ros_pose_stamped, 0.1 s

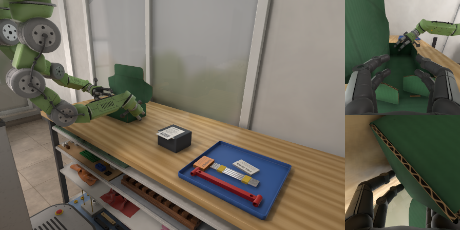R 598 -135 39, 72 41 -57, -1 82 57, 30, tips 18 -22 145, 18 24 144, -18 24 146, -18 -4 147. L 565 138 98, 0 -100 -9, -100 0 -1, 55, tips 19 36 147, 18 -36 147, -18 -34 146, -18 37 146. Base. Camera -262 -1056 508, 74 57 -36, 62 -78 3
right_pose: {position: {x: 0.5978, y: -0.1347, z: 0.0388}, orientation: {x: 0.114, y: 0.878, z: 0.279, w: 0.372}}
right_gripper: {position: 0.0304}
right_thumb: {thumb_x: 0.0182, thumb_y: -0.0222, thumb_z: 0.1452}
right_index: {index_x: 0.0184, index_y: 0.0242, index_z: 0.1442}
right_middle: {middle_x: -0.0184, middle_y: 0.0241, middle_z: 0.1459}
right_ring: {ring_x: -0.0184, ring_y: -0.0038, ring_z: 0.1470}
left_pose: {position: {x: 0.5651, y: 0.1379, z: 0.0982}, orientation: {x: 0.520, y: -0.524, z: 0.478, w: 0.475}}
left_gripper: {position: 0.0554}
left_thumb: {thumb_x: 0.0186, thumb_y: 0.0357, thumb_z: 0.1467}
left_index: {index_x: 0.0184, index_y: -0.0356, index_z: 0.1465}
left_middle: {middle_x: -0.0184, middle_y: -0.0344, middle_z: 0.1465}
left_ring: {ring_x: -0.0184, ring_y: 0.0373, ring_z: 0.1465}
base: {forward: 0.0000, left: 0.0000, turn_left: 0.000}

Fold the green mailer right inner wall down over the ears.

right_pose: {position: {x: 0.5968, y: -0.1348, z: 0.0406}, orientation: {x: 0.119, y: 0.864, z: 0.311, w: 0.378}}
right_gripper: {position: 0.0170}
right_thumb: {thumb_x: 0.0184, thumb_y: -0.0190, thumb_z: 0.1445}
right_index: {index_x: 0.0184, index_y: 0.0228, index_z: 0.1440}
right_middle: {middle_x: -0.0184, middle_y: 0.0163, middle_z: 0.1431}
right_ring: {ring_x: -0.0184, ring_y: 0.0108, ring_z: 0.1394}
left_pose: {position: {x: 0.5604, y: 0.1362, z: 0.0887}, orientation: {x: 0.520, y: -0.523, z: 0.476, w: 0.480}}
left_gripper: {position: 0.0562}
left_thumb: {thumb_x: 0.0186, thumb_y: 0.0359, thumb_z: 0.1468}
left_index: {index_x: 0.0184, index_y: -0.0364, index_z: 0.1466}
left_middle: {middle_x: -0.0184, middle_y: -0.0384, middle_z: 0.1465}
left_ring: {ring_x: -0.0184, ring_y: 0.0373, ring_z: 0.1475}
base: {forward: -0.0001, left: 0.0000, turn_left: 0.001}
